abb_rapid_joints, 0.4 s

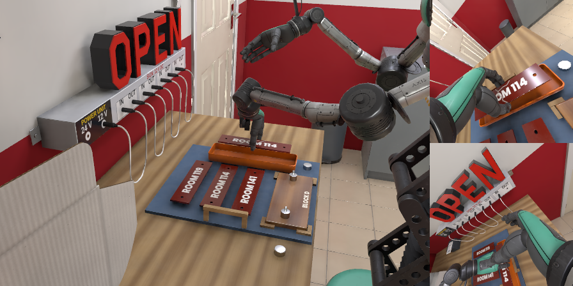R joints 19 23 1 110 48 -69 71, 557 -177 318, 29 87 -39, 86 -42 -31, 96, tips 15 -12 123, 21 106 124, 4 106 125, -13 107 122, -28 104 102. L joints 53 11 -56 55 80 -66 -65, 524 -18 80, 0 -2 -100, -1 100 -2, 48, tips 15 -15 124, 24 -78 125, 7 -78 125, -10 -42 56, -22 -41 51. Torso joints 365. Base. Camera 360 1083 633, 23 -86 -45, -96 -26 2
T_ROB_R: MoveAbsJ [18.9,23.0,0.9,110.2,47.7,-69.4,71.3], vmax, fine, tool0;
T_ROB_R: g_MoveTo 96.0;
T_ROB_R: Set_thumb [14.9,-12.0,123.1];
T_ROB_R: Set_index [21.1,105.6,124.2];
T_ROB_R: Set_middle [3.9,106.3,125.3];
T_ROB_R: Set_ring [-12.5,106.7,121.6];
T_ROB_R: Set_little [-28.1,104.4,102.2];
T_ROB_L: MoveAbsJ [52.5,11.2,-55.6,55.1,79.6,-66.0,-64.9], vmax, fine, tool0;
T_ROB_L: g_MoveTo 48.1;
T_ROB_L: Set_thumb [15.3,-15.1,124.2];
T_ROB_L: Set_index [23.6,-78.1,125.5];
T_ROB_L: Set_middle [6.7,-78.2,124.9];
T_ROB_L: Set_ring [-9.7,-42.2,56.3];
T_ROB_L: Set_little [-21.6,-41.2,51.3];
Set_torso [364.9];
Set_base [0.0,0.0,0.0];

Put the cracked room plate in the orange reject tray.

T_ROB_R: MoveAbsJ [18.9,23.0,0.9,110.3,47.7,-69.4,71.3], vmax, fine, tool0;
T_ROB_L: MoveAbsJ [51.2,12.5,-55.9,57.8,78.3,-64.0,-64.6], vmax, fine, tool0;
T_ROB_L: g_MoveTo 33.0;
T_ROB_L: Set_thumb [16.1,-24.2,123.4];
T_ROB_L: Set_index [23.3,-73.6,124.9];
T_ROB_L: Set_middle [6.6,-74.4,124.1];
T_ROB_L: Set_ring [-9.8,-42.4,56.1];
T_ROB_L: Set_little [-21.1,-40.8,51.6];
Set_base [0.2,0.0,0.0];
